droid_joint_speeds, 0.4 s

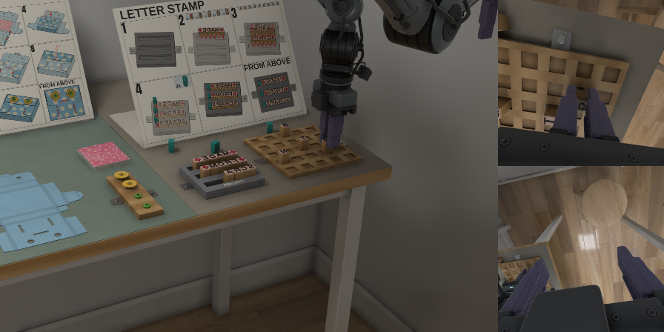R joints 44 -14 -15 63 1 -109 19, 617 -31 317, 0 0 -100, 0 -100 0, 94. L joints 61 33 -107 77 -52 -16 -48, 436 226 40, 0 0 -100, 0 -100 0, 15. Torso joints 771. Base. Camera -544 -1035 794, 47 75 -46, 86 -50 5

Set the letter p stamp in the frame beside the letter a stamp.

[0.00, 0.00, 0.00, 0.01, 0.00, 0.00, 0.00, 0.00, 0.02, 0.17, 0.17, 0.34, -0.23, -0.14, 0.59, 0.92, 0.000, 0.000, 0.000, 0.000]
